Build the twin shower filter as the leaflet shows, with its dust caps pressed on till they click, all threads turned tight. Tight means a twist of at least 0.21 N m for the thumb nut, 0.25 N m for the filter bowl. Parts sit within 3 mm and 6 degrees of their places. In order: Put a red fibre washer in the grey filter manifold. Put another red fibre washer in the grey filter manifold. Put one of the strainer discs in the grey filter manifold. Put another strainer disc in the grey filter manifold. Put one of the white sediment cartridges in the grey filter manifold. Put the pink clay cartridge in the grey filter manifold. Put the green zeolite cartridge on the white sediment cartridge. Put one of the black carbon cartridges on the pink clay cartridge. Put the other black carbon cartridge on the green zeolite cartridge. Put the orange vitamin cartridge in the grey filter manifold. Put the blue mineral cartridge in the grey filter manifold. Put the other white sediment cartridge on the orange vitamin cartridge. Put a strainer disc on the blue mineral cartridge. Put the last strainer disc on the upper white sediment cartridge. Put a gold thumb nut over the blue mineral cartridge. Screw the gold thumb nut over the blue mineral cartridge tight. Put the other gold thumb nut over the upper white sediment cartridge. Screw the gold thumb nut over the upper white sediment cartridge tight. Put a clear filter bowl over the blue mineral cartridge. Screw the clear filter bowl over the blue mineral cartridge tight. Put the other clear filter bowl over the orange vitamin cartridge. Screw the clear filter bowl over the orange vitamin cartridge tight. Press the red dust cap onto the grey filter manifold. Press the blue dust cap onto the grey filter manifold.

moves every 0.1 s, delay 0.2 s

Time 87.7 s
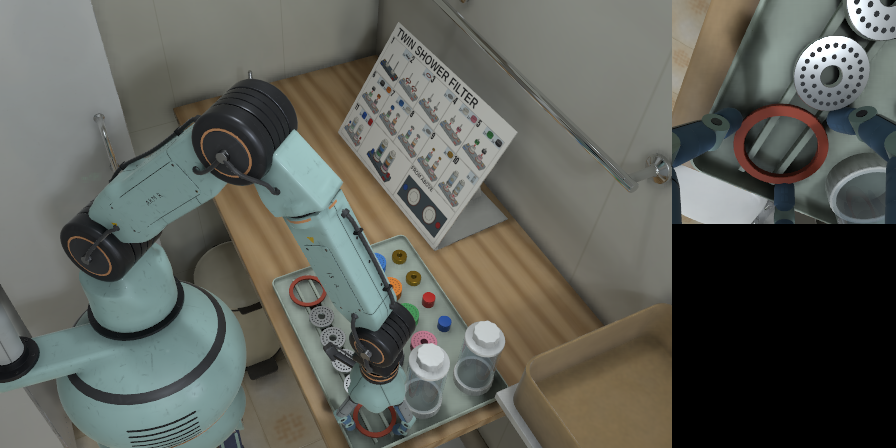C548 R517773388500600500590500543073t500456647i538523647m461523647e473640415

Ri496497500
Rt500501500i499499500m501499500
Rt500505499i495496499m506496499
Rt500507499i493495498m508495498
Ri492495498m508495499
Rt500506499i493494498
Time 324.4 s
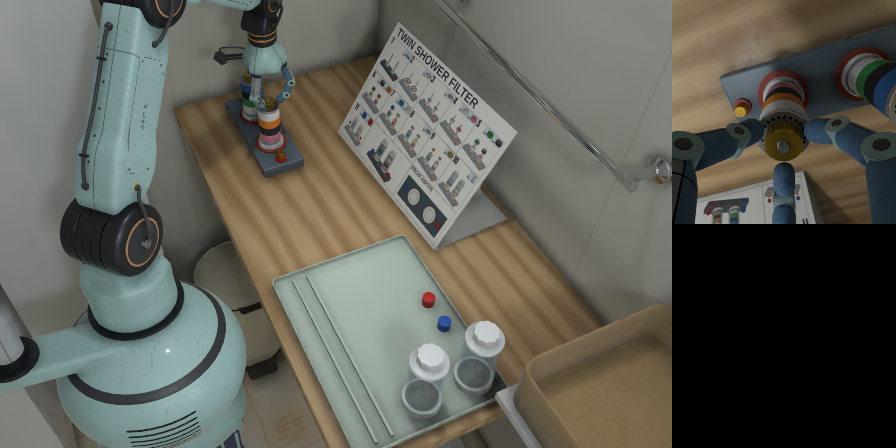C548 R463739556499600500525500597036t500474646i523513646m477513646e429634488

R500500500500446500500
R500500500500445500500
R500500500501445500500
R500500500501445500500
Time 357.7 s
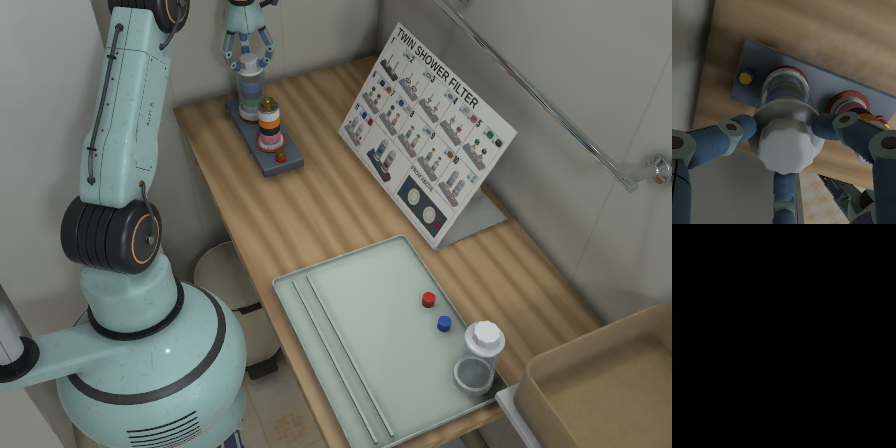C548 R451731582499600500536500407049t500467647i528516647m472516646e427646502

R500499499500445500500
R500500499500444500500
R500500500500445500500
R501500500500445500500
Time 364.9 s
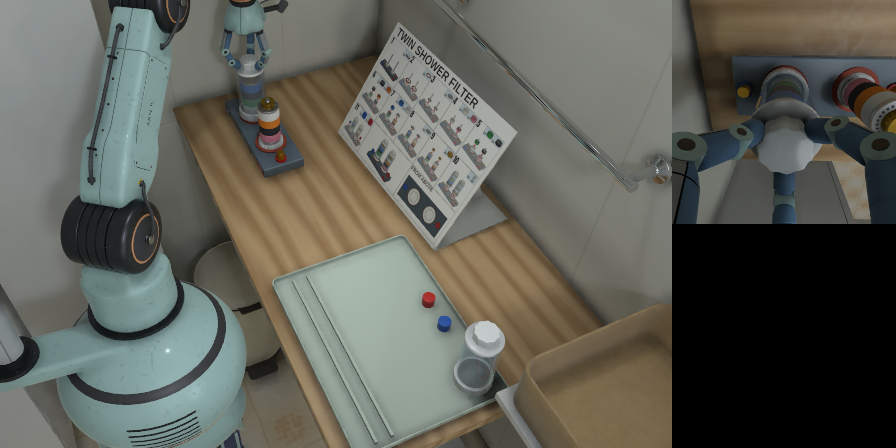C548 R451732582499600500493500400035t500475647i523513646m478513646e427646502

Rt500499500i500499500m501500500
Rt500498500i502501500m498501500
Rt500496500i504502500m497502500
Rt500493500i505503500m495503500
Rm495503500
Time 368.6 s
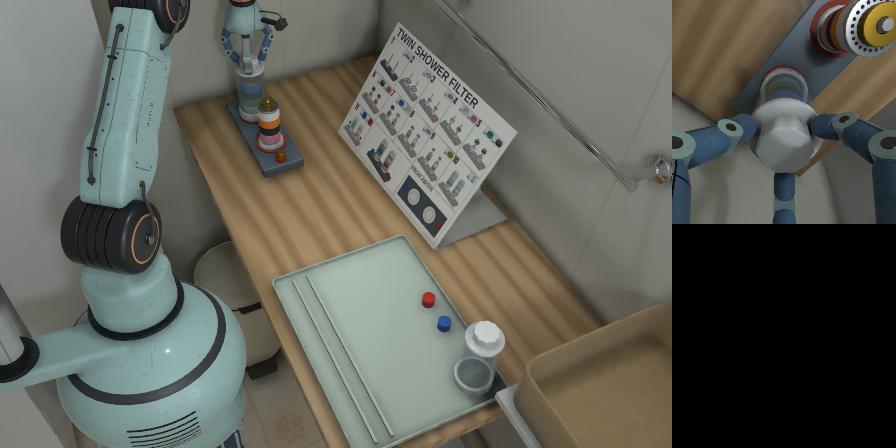C548 R451732582499600500433499426049t500467647i528516647m472517647e427646502

hold
hold
R500500500500500500500
hold
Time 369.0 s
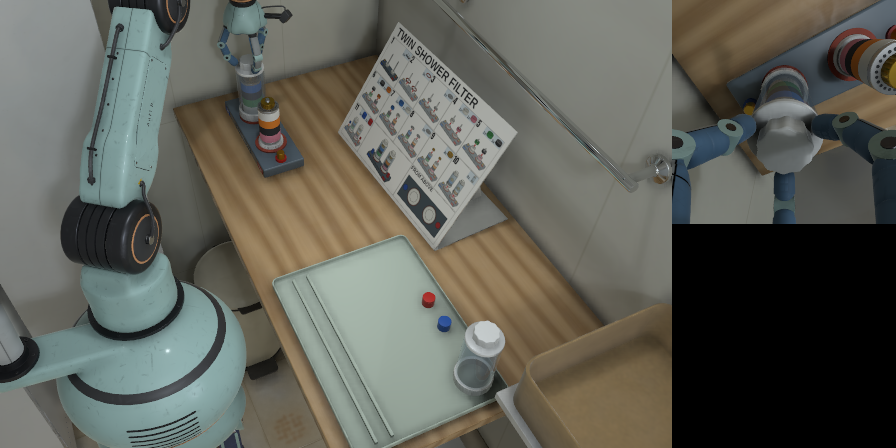C548 R451732582499600500447499415049t500467647i528516647m472517647e427646502

hold
Rt500506500i495498500m504497500
hold
Rt500506500i495498500m504497500
Rt500506500i495497500m505497500
Rt500506500i498499500
Rt500503499i496498499m503498499
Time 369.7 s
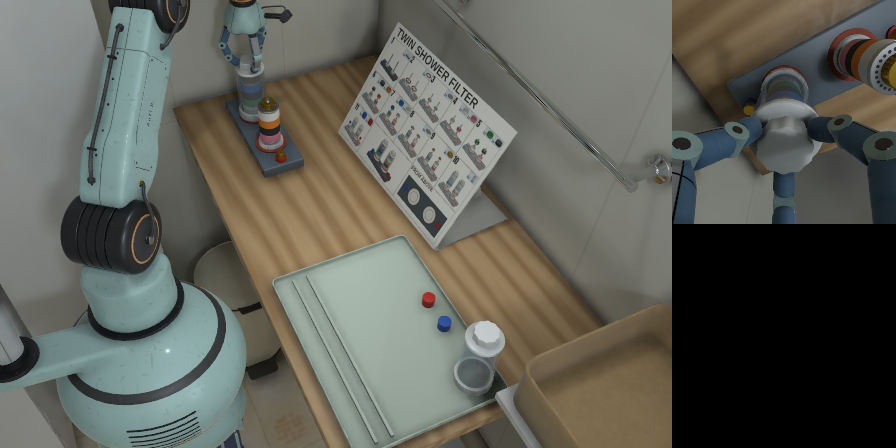C548 R451732582499600500447499415039t500473647i524514647m476514647e427646502

Rt500509496i489493495m511494495
Rt500514493i482489491m518490491
R500500500500512500500t500516493i480488490m520489490
R500500500500534500500
R500500500500548500500m518488491
R500499499500553500500
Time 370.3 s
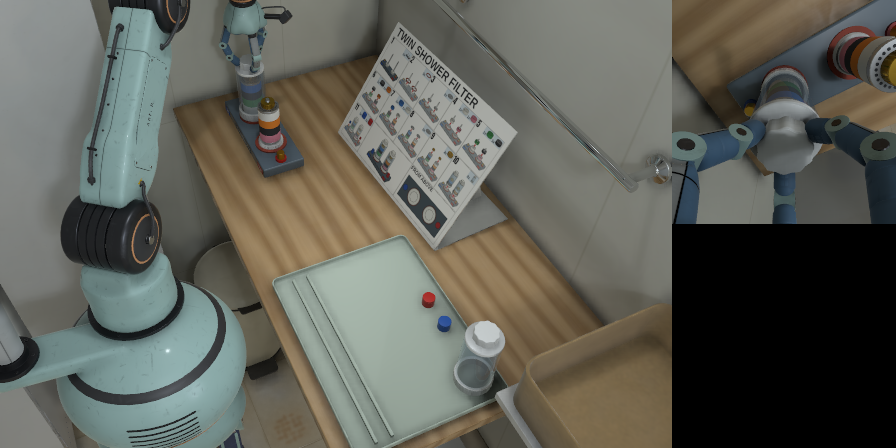C548 R451732582499600500436499423035t500475646i523513646m478514646e427646502

R500499500500553500500
R500499500500554500500
R499499500500553500500
R499499500500554500500
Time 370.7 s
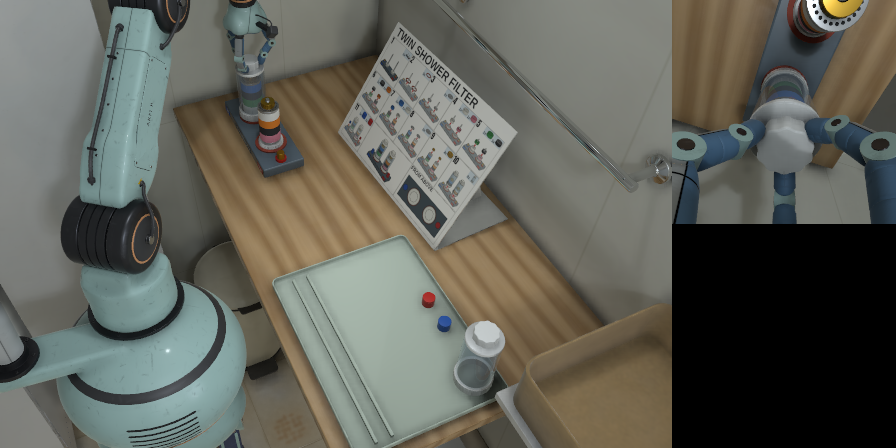C548 R451732582499600500402499482035t500475646i523513646m478513646e427646502

R499499500500555501500
R500499500500553501500
R500499500500553500500
R499499500500554500500i480490490m517488491
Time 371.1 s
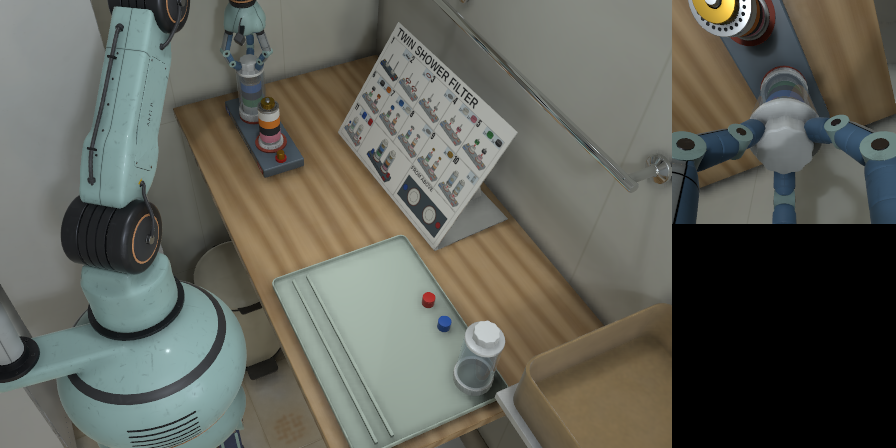C548 R451732582499600500426499567035t500475647i523513646m478513646e427646502

R499499501500555500500
R500499501500554500500
R500499501500553500500
R500498501500553500500
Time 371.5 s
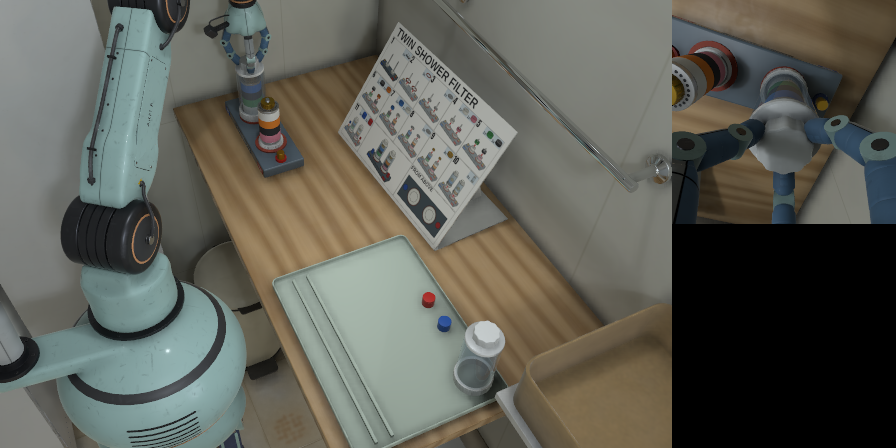C548 R451732582500600500487500599035t500475647i523513646m478513646e427646502

R500498501500554500500
R500498501501554500500
R500498500501553500500
R500498500500553500500
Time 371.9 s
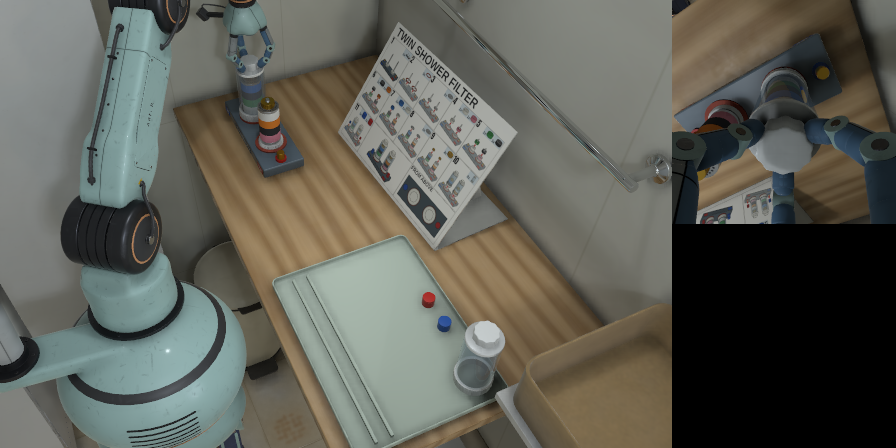C548 R451732582500600499563501578035t500475647i522513646m478512646e427646502

R500498501500548500500
R500498501500538500500
R500498500501531500500
R500498500501528500500
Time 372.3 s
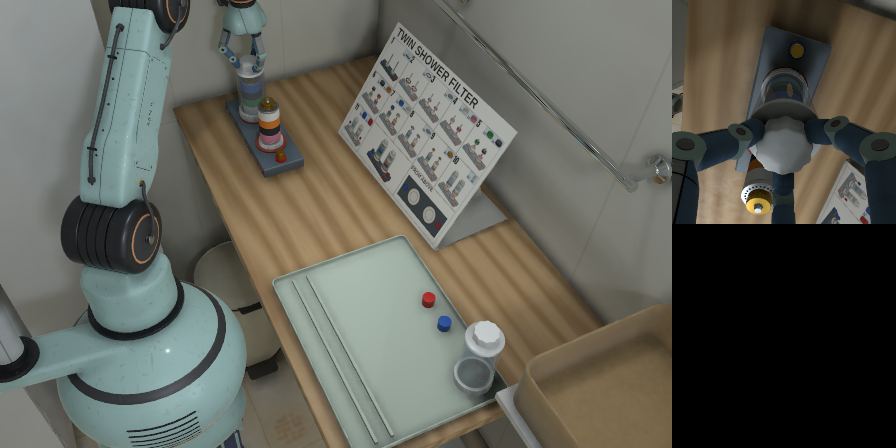C548 R451732582499600499599501512035t500475647i522513646m477512646e427646502

R500498500500527500500
R500498500500528500500t500511495i487493494m513492494
R500498500500528500500
R500498500500527500500t500513495i485492493m514491493
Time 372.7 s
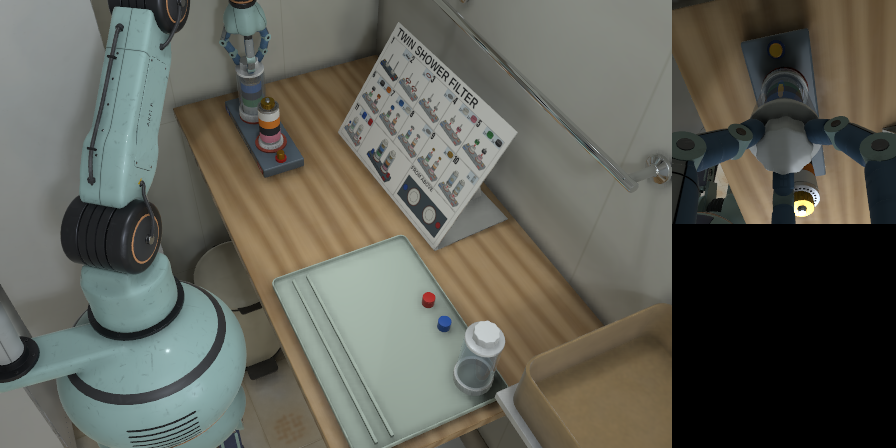C548 R451732582499600500595501468035t500475647i522513646m477513646e427646502

R501498501500528500500t500514494i481492492m515488492
R501498501500528500500t500516494i478493491m516485491
R501498500500522500500i477495491m515483491
R501498500500511500500t500515494i477498491m513480491
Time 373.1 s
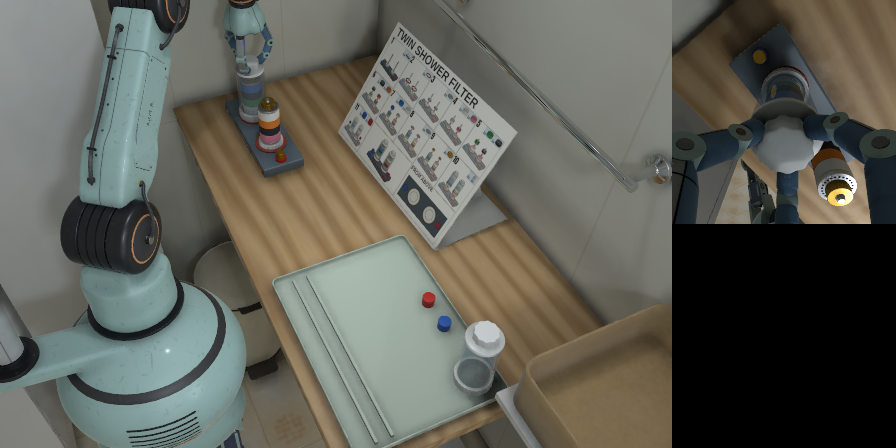C548 R451732582499600500570500428035t500475646i524509646m480517646e427646502

Ri476500491m512479491
Rm511477491
Ri475502491
Rt500507497i489498496m508490496
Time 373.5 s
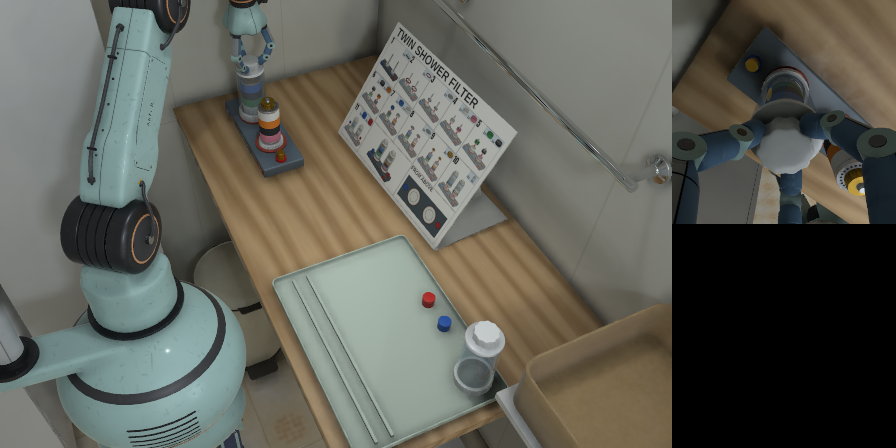C548 R451732582499600500559501420035t500476646i524508646m481518646e427646502

Rt500501500i500499500m501500500
Rt500498500i502501500m499501500
Rt500496500i504503500m497502500
Rt500491500i507507500m491502500
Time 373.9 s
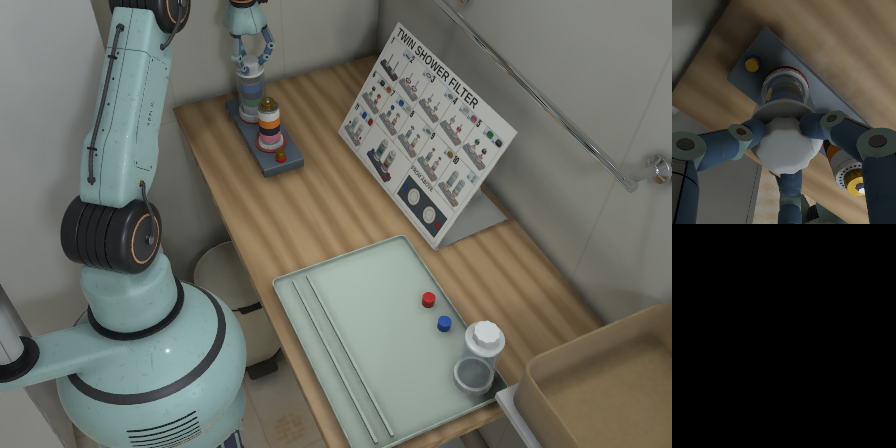C548 R451732582499600500559500420036t500475646i525507646m480519647e427646502

Rt500490499i505507500m490500499
Rt500494500i503506500m493498500
Ri500504500
R499497499m499498500
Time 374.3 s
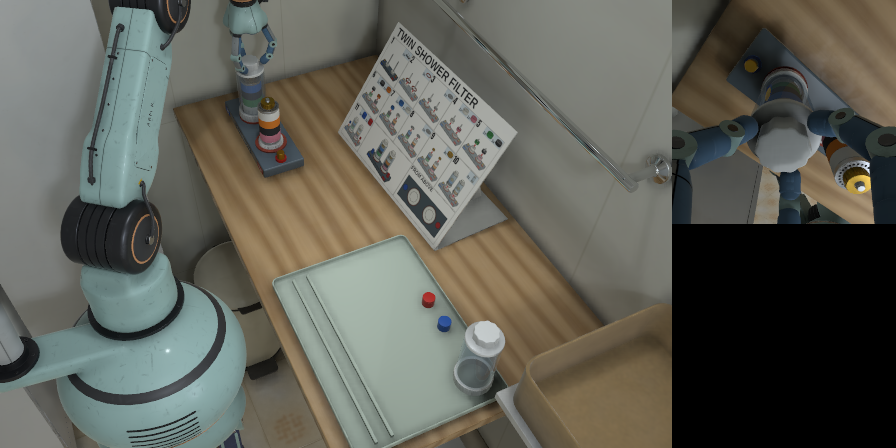C548 R451732582499600500559500419053t500465646i531514646m472520646e427646502

R500490499
R504484494i500501500
R510482484500499500500
R517481472500496500500
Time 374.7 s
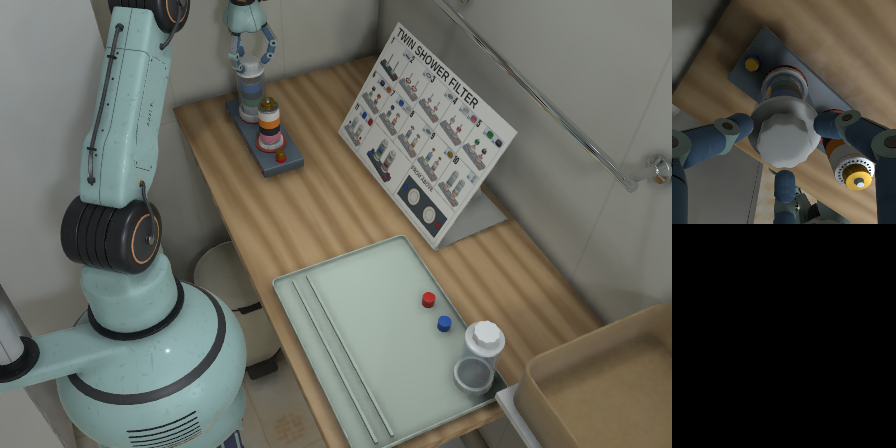C548 R451730582499600500559500419054t500465647i530517646m470518646e427646501

R522478463500491500500
R526479457500487500500
R528482455499485500500
R528485455499485499500
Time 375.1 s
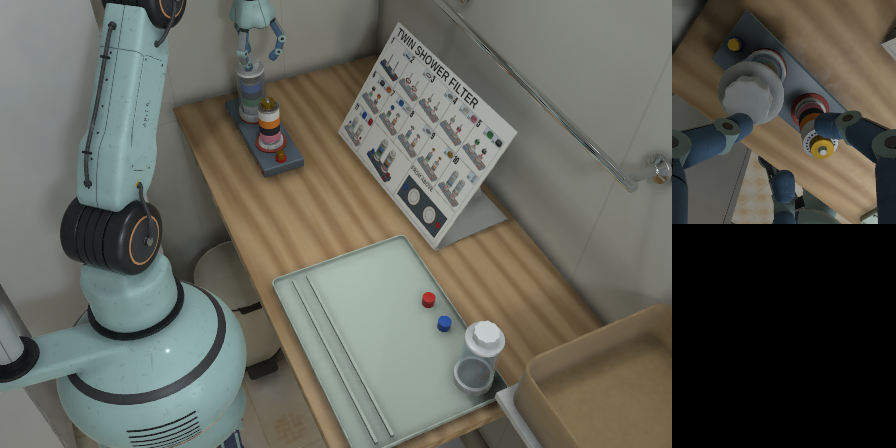C548 R458721571499600500564501423054t500465647i530517646m470518646e428637492

R528487455499484499500
R528489454499483500500
R529492453499482500500
R528496455499482500500
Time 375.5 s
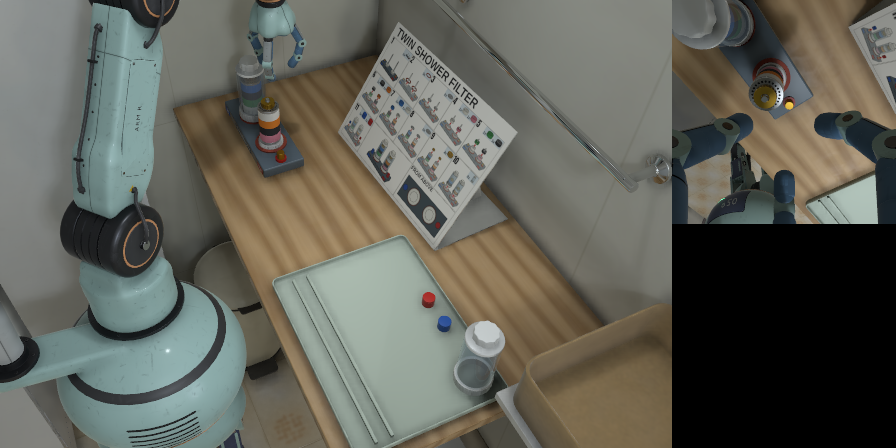C548 R471714552499600500580501440054t500465647i530517646m470518646e428628479

R527498456499481499500
R527500457499481499500
R526502458499481500500
R525504459499482500500
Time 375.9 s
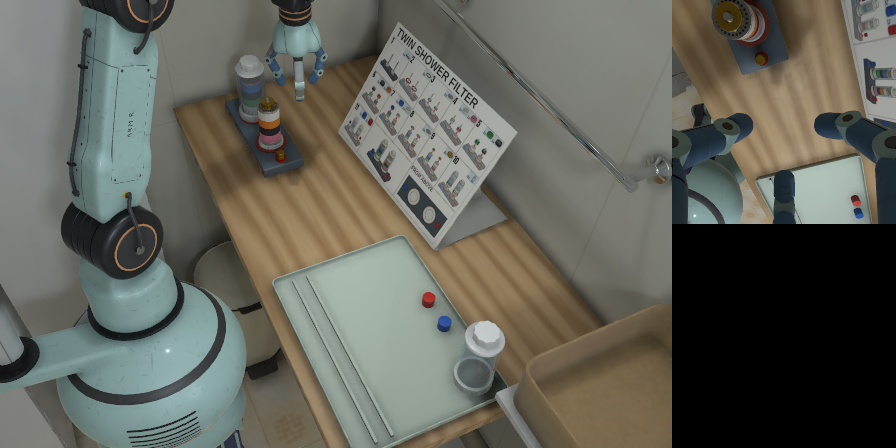C548 R483712532499600500593501464054t500465647i530517646m470518646e429624469

R525505460499482499500
R524506461499481499500
R524508461499481500500
R525508461500481500500
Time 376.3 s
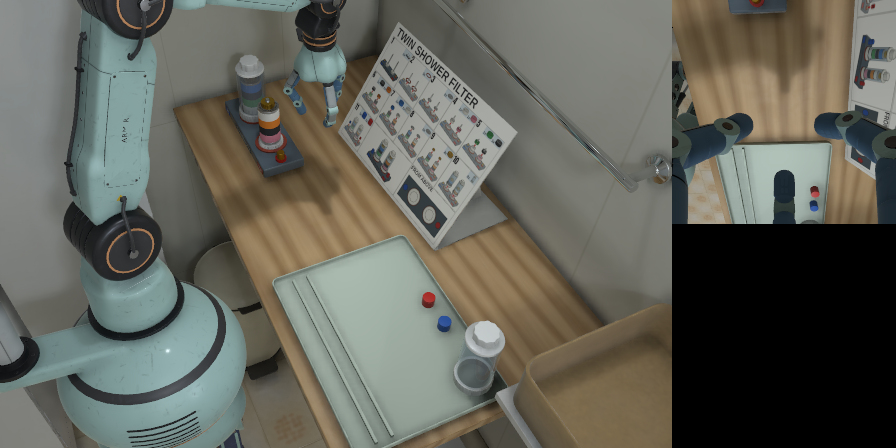C548 R496714512500600500600500495054t500465647i530517646m470518646e431621462

R524508462500482500500
R523508462499482499500
R523509462499481499500
R523509461499481500500
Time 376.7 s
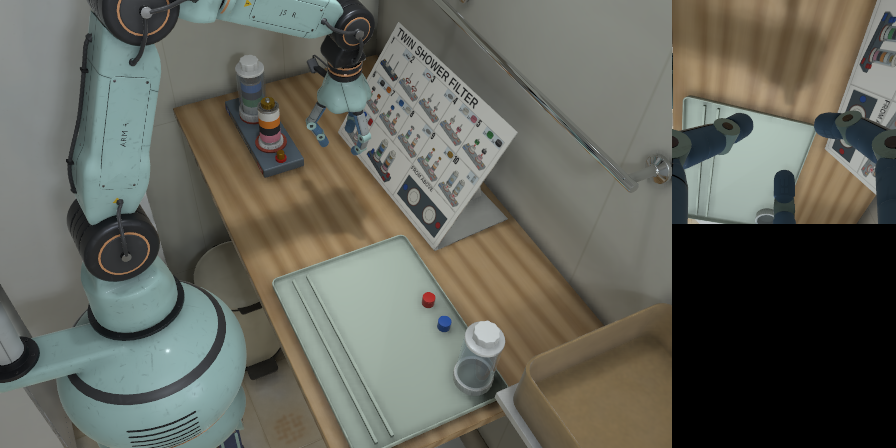C548 R505717497499600500598501520054t500465647i530517646m470518646e434621460

R524509461499481500500
R525508461499482499500
R525508460500482499500
R524507460500482500500
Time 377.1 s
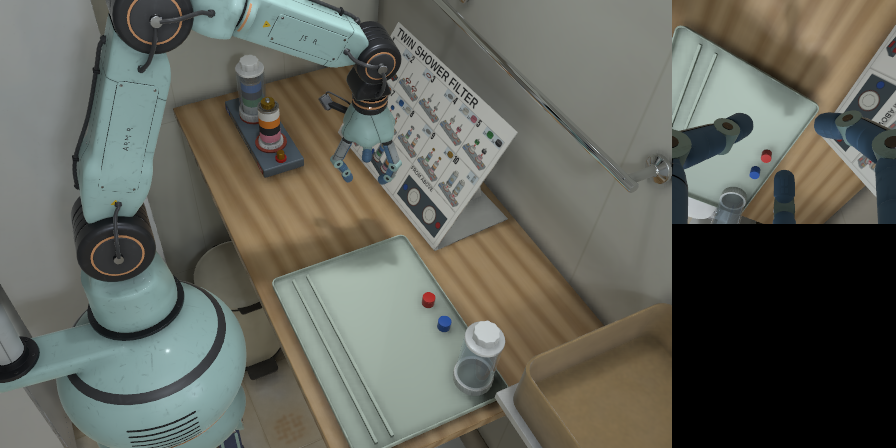C548 R517721478500600500587500550054t500465647i530517646m470518646e442623455

R525507459499481500500
R526508457499481500500
R527507456499482499500
R528507454499482499500
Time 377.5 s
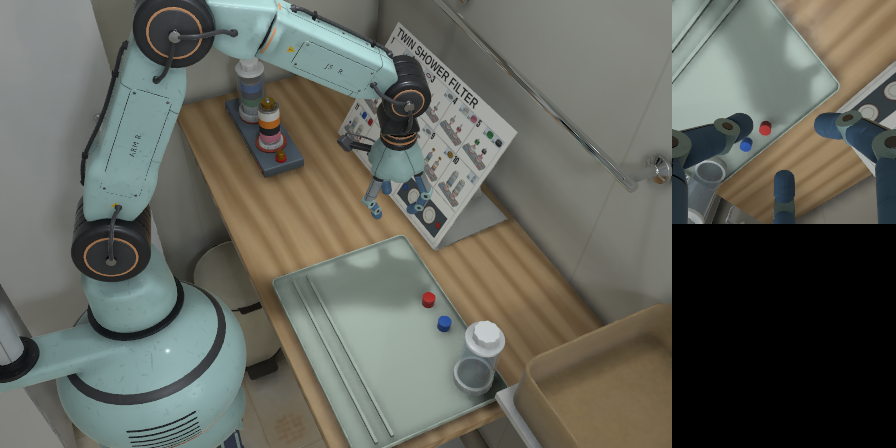C548 R527724462500600500572500569054t500465647i530517646m470518646e449625452

R528506455499482500500
R528506454500482500500
R529505454500483499500
R529504453499485499500
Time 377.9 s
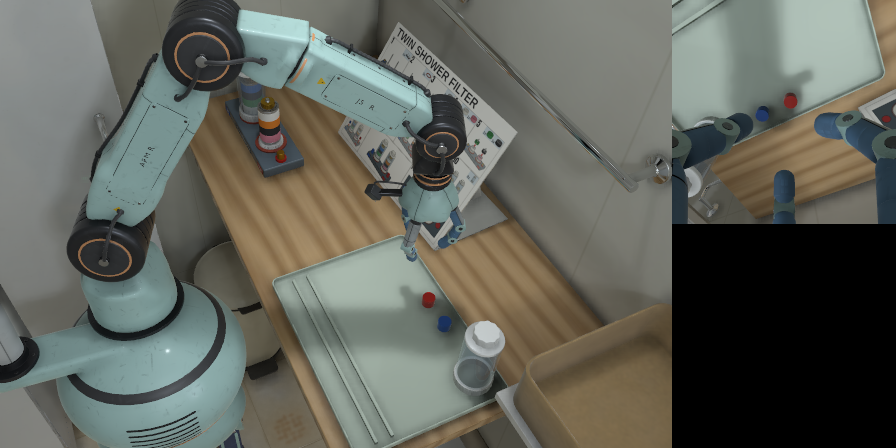C548 R540727443500600500550500586054t500465647i530517646m470518646e460629445

R529504453499486500500
R526504456499488500500
R524503460499491499500
R519503469500495499500
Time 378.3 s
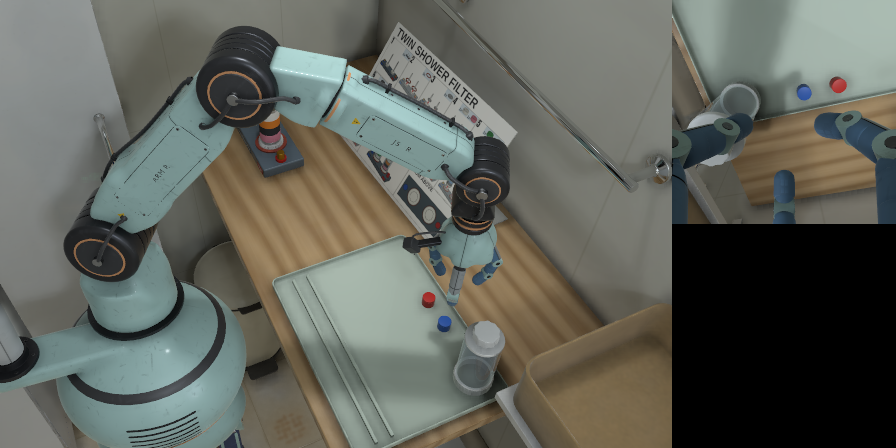C548 R553729422499600500529500596054t500465647i530517646m470518646e472637435

R513503479
R507502489
R503501495
hold
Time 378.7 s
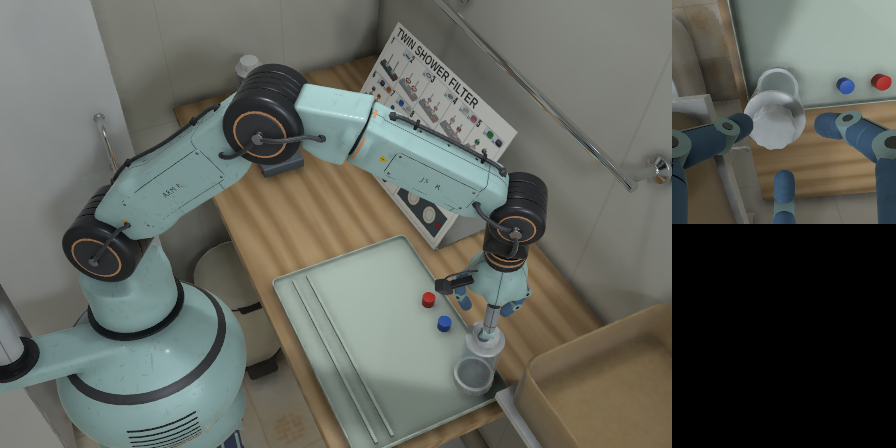C548 R561731408500600501520499598054t500465647i530517646m470518646e480644427

hold
hold
R500505501
R500511500
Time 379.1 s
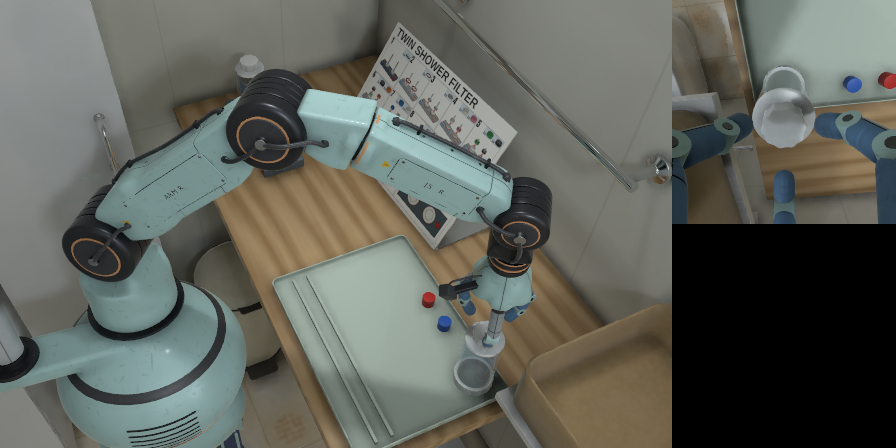C548 R562731407500600500520500598054t500465647i530517646m470518646e481645426

R500515500
R501515500
R500513500
R500511500
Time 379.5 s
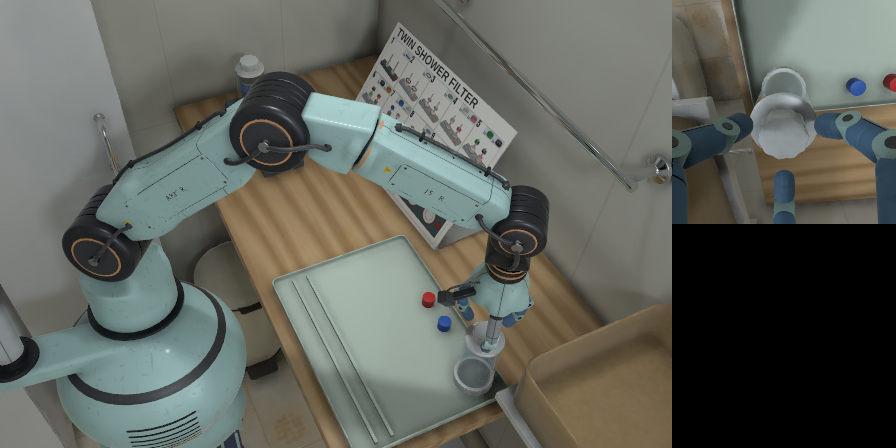C548 R562736407500600500520500598054t500465647i530517646m470518646e482646426

R500506500
R500502500
hold
hold
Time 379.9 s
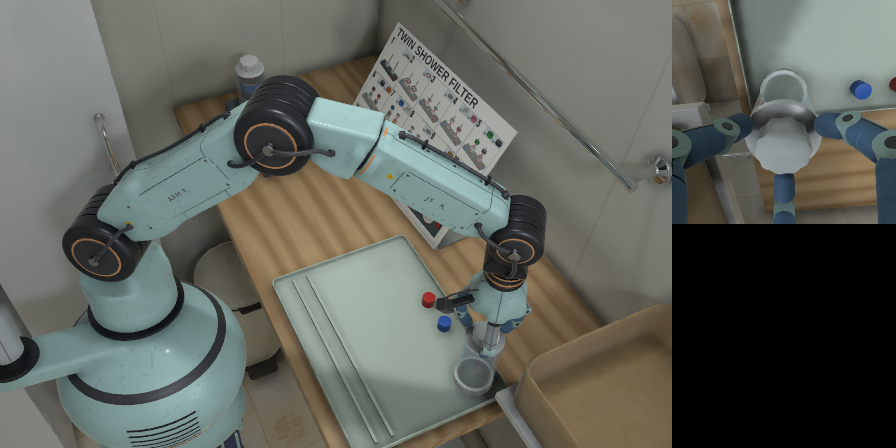C548 R562739407500600500520500598054t500465647i530517646m470518646e483647426

Rt500505500i496498500m504497500
hold
Rt500505500i496498500
Rt500505500i496498500m504498500
Rt500505500i496498500m504498500
Rt500505500i496498500m504498500
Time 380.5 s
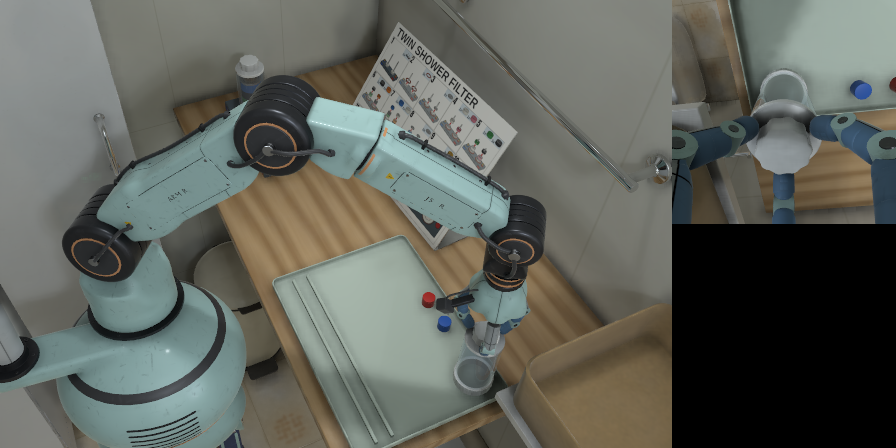C548 R562739407500600500520500598045t500470647i527515646m474515646e483647426

Rt500502500i496498500m504498500
Rt500499500i496498500m499500500
Rt500504498i496497498m505497498
Rt500511496i489494495m512493495
Rt500513495i487493494m515492494
Rm514492494
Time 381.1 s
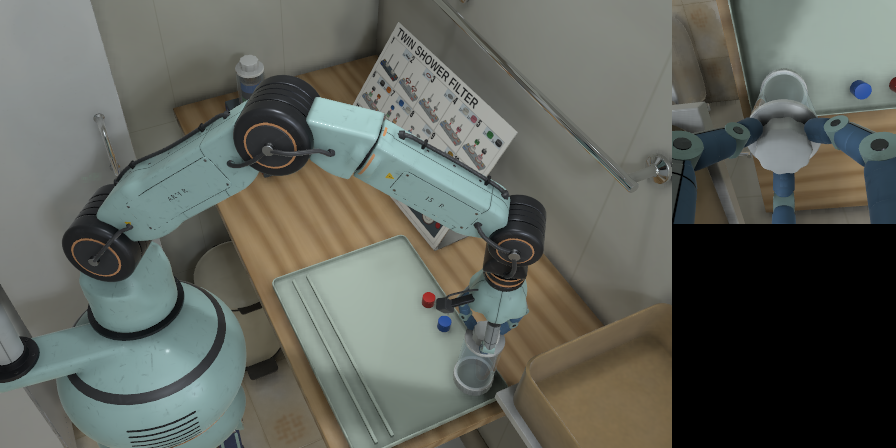C548 R562739407500600500520500598038t500473646i523513647m476514647e483647426

hold
Rt500510496m513491494
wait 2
R500494500
R499488502500499500500
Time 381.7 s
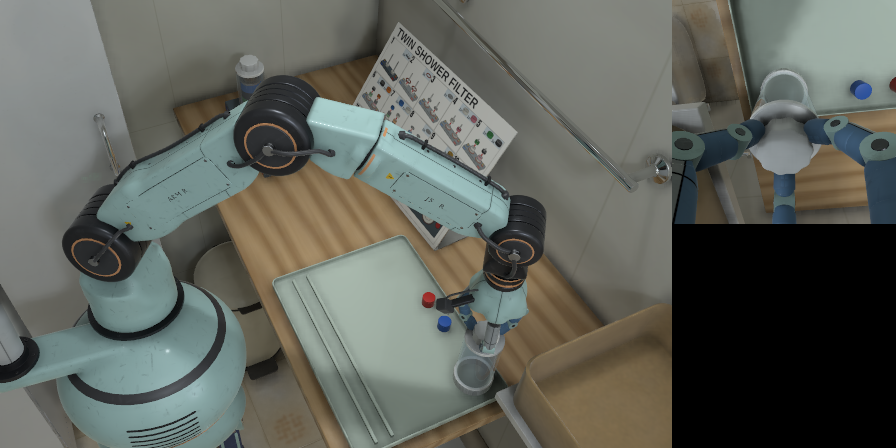C548 R562739407500600500520500598035t500475646i522513646m477514646e483647426

R494486509
R487486519500498500500
R481484530500494500500t500512496i486492494m515490493
R476482539500489500500t500513495i484491492m517489492
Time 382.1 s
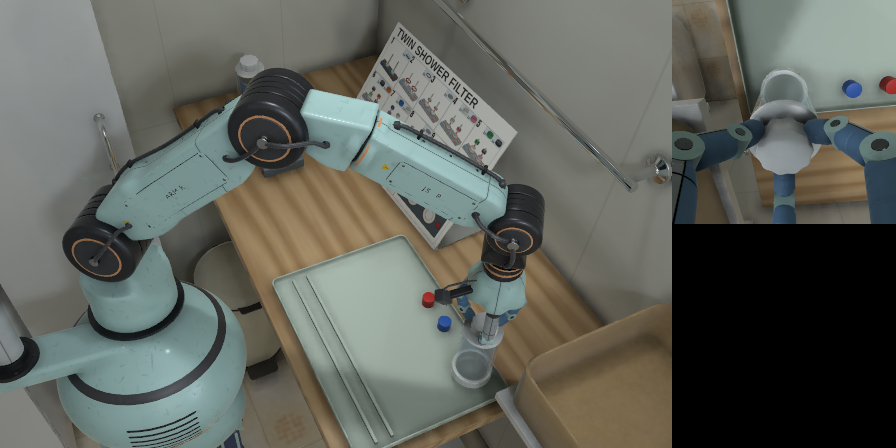C548 R560734411500600500518500598036t500475646i522513646m477514646e479643429

R473481542500486500500t500515494i482490491m519488491
R472480542500484501500
R473480542500482501500
R475481540500482501500
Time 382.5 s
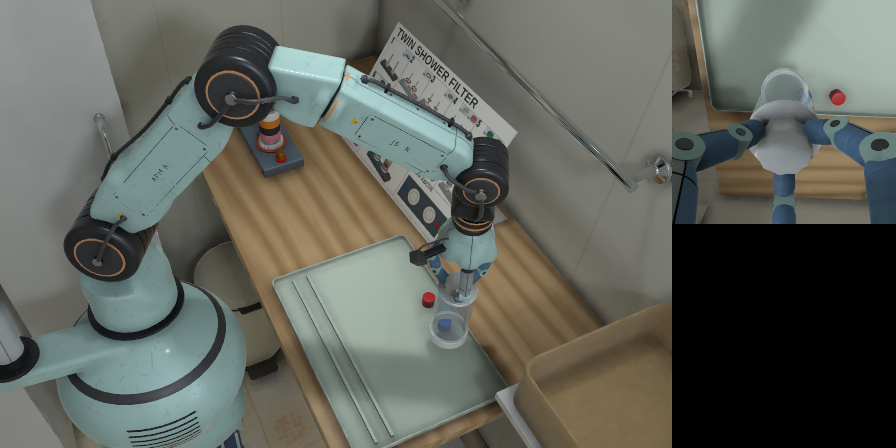C548 R548726428501600500499500600035t500475646i522513646m477513646e467633438

R476481538500482501500
R477481537500482500500
R477482536501482500500
R477483535501482501500
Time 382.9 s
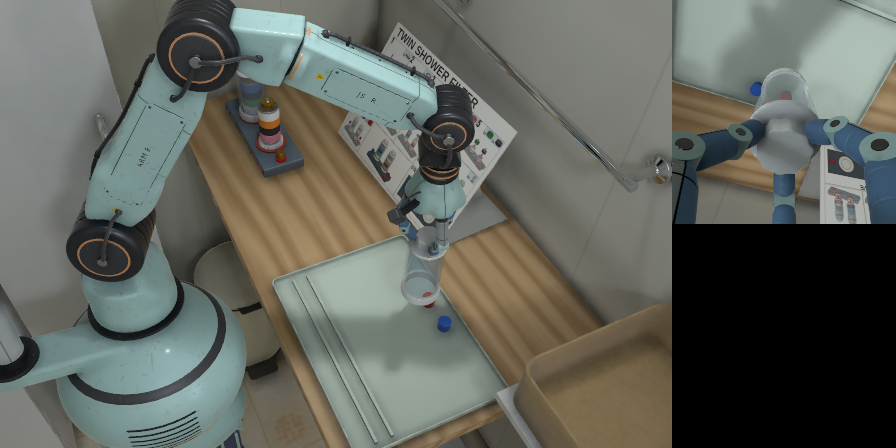C548 R538719443500600499475501597035t500475646i522513646m477513646e458627444

R479484533500482501500
R480484533500482501500
R479483532501482500500
R479484532501482500500
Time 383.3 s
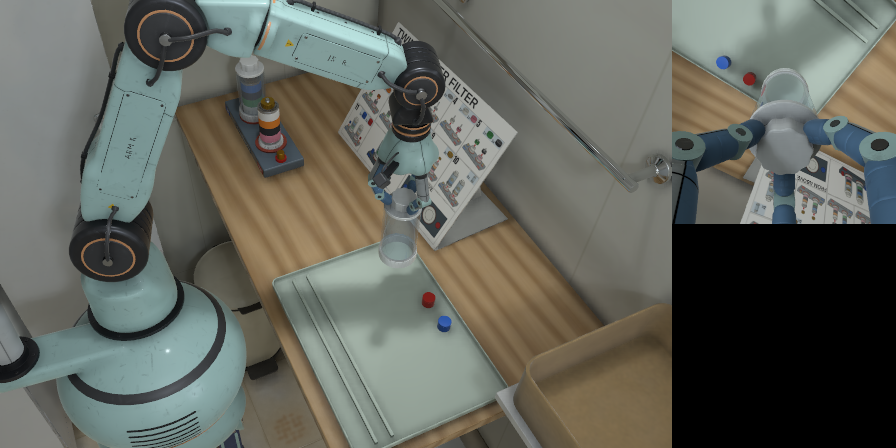C548 R529712458500600500449501586035t500475646i522513646m477513646e447623449

R480485531500482501500
R481485531500482501500
R480485532500482500500
R480486532501482500500
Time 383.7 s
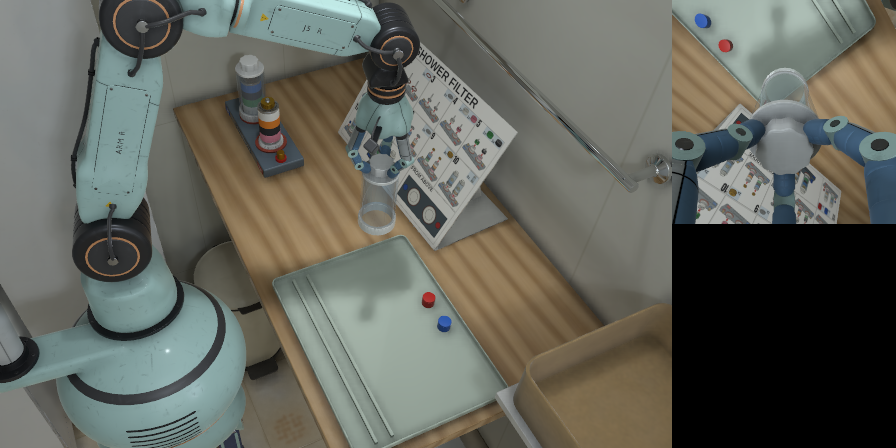C548 R519705472500600500428500569035t500475646i522513646m477513646e438621452

R480486532501482501500
R480487531500482501500
R479488532500482500500
R479488532501483500500
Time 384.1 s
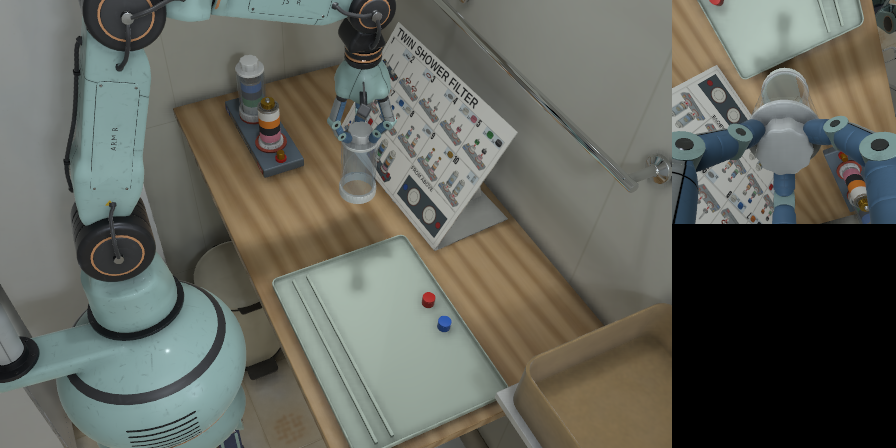C548 R510699486500600500411500546035t500475646i522513646m477513646e432619454

R479488533501482501500
R479490534500482501500
R478491535500482500500
R478491535501482500500
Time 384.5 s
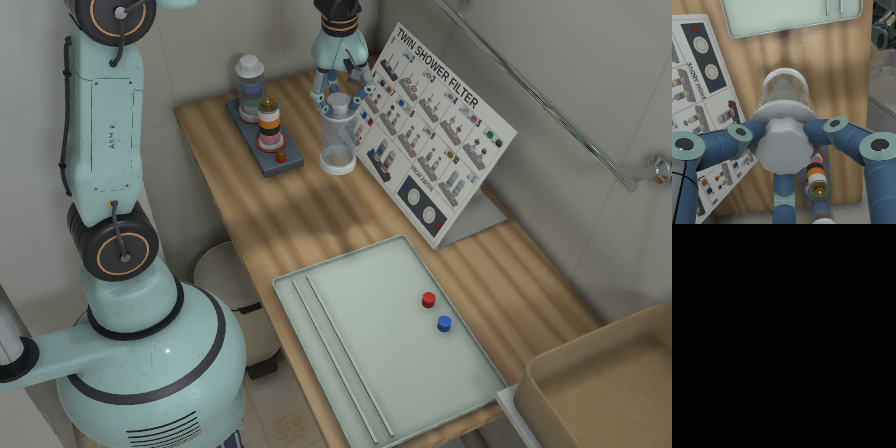C548 R501694500500600500402500521035t500475646i522513646m477513646e427619456

R477493536501482501500
R476495537500482501500
R475496539500482500500
R474498540501482500500m518487490
